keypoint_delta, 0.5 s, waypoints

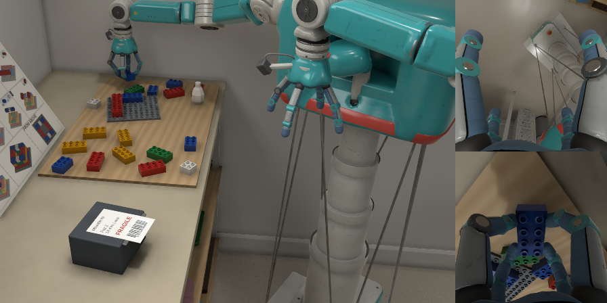R -317 684 1636, 0 100 0, 100 0 -3, 41, tips 0 -27 122, 28 0 122, 0 27 122, -28 0 122. L 163 452 892, 0 100 0, -83 0 56, 126, tips 0 73 123, 73 0 123, 0 -73 123, -73 0 123. Base. Camera 1541, 2 51 86, 100 -4 0

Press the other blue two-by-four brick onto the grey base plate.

R529472402521501479482500520t500528485i462500475m500461474r539500474 L500500500 B500500500
